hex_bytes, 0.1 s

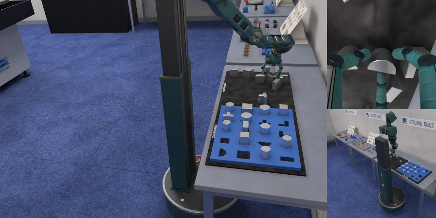R 587 836 1676, 0 100 0, 72 0 -69, 45, tips 0 -31 152, 27 16 152, -27 16 152. Base. Camera 1708, -5 51 86, 100 10 0

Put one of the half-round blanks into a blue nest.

800800800800800800C378008408007C07DA8008407DA800800800800
